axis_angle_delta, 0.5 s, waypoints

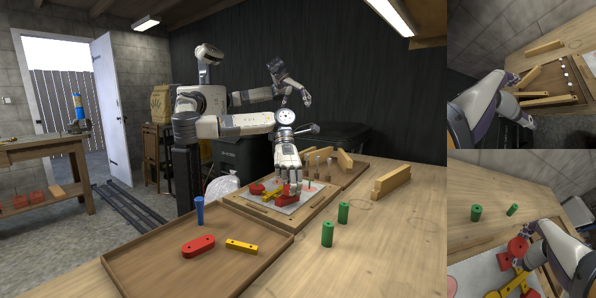R 600 -446 91, 0 1 -100, 36 -93 -1, 47, tips 15 14 124, 24 76 125, 7 76 125, -10 42 56, -22 42 51. L 528 46 314, 0 0 -100, -100 0 0, 96, tips 15 12 123, 21 -106 124, 4 -106 125, -13 -107 122, -28 -104 102. Base. Camera 695 -1107 384, -43 87 -24, 90 44 -4

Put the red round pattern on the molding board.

right position: 3.8 13.4 1.0; rotation: 0.00 -0.01 1.00 4.2; gripper: 3.2; thumb: 0.2 2.3 -0.4; index: -0.1 -1.2 -0.2; middle: 0.0 -1.2 -0.3; ring: 0.0 0.0 0.0; little: 0.1 0.0 0.0
left position: 0.0 0.0 0.0
base: 0.0 0.0 0.0
